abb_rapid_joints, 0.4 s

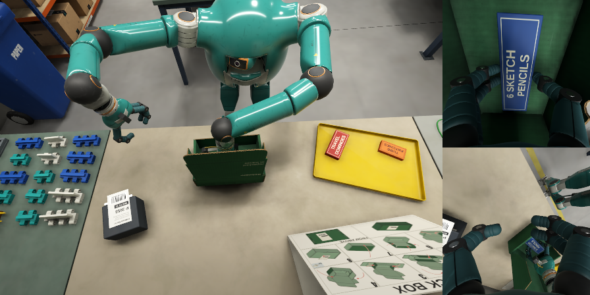R joints 119 86 -73 84 113 -109 -118, 499 -359 206, -15 10 -98, -83 52 18, 44, tips 0 -31 130, 12 30 131, -12 30 131. L joints 122 25 -88 70 100 -81 75, 534 -68 20, 0 1 -100, -100 -9 0, 52, tips 0 35 145, 12 -34 146, -12 -33 147. Torso joints 385. Base. Camera 862 -14 785, -45 -10 -89, -5 100 -9
T_ROB_R: MoveAbsJ [119.0,85.9,-73.0,84.2,113.3,-108.7,-117.7], vmax, fine, tool0;
T_ROB_R: g_MoveTo 44.3;
T_ROB_R: Set_thumb [0.0,-31.4,129.5];
T_ROB_R: Set_index [11.5,29.8,130.7];
T_ROB_R: Set_middle [-11.5,30.1,130.6];
T_ROB_L: MoveAbsJ [121.7,24.9,-87.9,70.1,100.3,-80.9,74.9], vmax, fine, tool0;
T_ROB_L: g_MoveTo 51.8;
T_ROB_L: Set_thumb [0.0,35.4,145.4];
T_ROB_L: Set_index [11.5,-33.5,146.5];
T_ROB_L: Set_middle [-11.5,-33.5,146.5];
Set_torso [385.1];
Set_base [0.0,0.0,0.0];

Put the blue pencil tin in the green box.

T_ROB_R: Set_index [11.5,30.4,130.6];
T_ROB_R: Set_middle [-11.5,30.2,130.5];
T_ROB_L: MoveAbsJ [125.4,26.3,-85.8,70.2,102.9,-84.8,74.6], vmax, fine, tool0;
T_ROB_L: g_MoveTo 64.1;
T_ROB_L: Set_thumb [0.0,42.7,145.4];
T_ROB_L: Set_index [11.5,-41.3,146.5];
T_ROB_L: Set_middle [-11.5,-41.8,146.5];
Set_base [0.0,-0.2,0.0];
